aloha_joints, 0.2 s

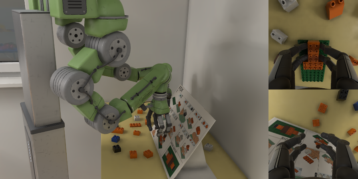R joints -12 -54 79 90 114 155 35, 336 -145 129, 0 0 -100, 0 100 0, 42, tips 18 -29 147, 18 29 147, -18 29 147, -18 -29 147. L joints 2 29 31 29 35 -108 19, 631 212 25, 0 -1 -100, -97 24 0, 30, tips 18 23 145, 18 -23 146, -18 -23 146, -18 23 146. Torso joints 682. Base. Camera -244 -938 654, 47 82 -33, 87 -50 1
[0.033, 0.506, 0.538, 0.513, 0.620, -1.891, 0.327, 0.24, 0.018, 0.023, 0.145, 0.018, -0.023, 0.146, -0.018, -0.023, 0.146, -0.018, 0.023, 0.146, -0.203, -0.934, 1.372, 1.578, 1.982, 2.713, 0.614, 0.33, 0.018, -0.029, 0.147, 0.018, 0.029, 0.147, -0.018, 0.029, 0.147, -0.018, -0.029, 0.147, 0.682, 0.000, 0.000, 0.000]

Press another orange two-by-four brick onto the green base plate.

[0.034, 0.495, 0.547, 0.519, 0.623, -1.895, 0.327, 0.31, 0.018, 0.028, 0.146, 0.018, -0.029, 0.146, -0.018, -0.029, 0.146, -0.018, 0.028, 0.146, -0.204, -0.937, 1.370, 1.584, 1.982, 2.712, 0.615, 0.33, 0.018, -0.029, 0.146, 0.018, 0.029, 0.146, -0.018, 0.029, 0.146, -0.018, -0.029, 0.146, 0.682, 0.000, 0.000, 0.000]
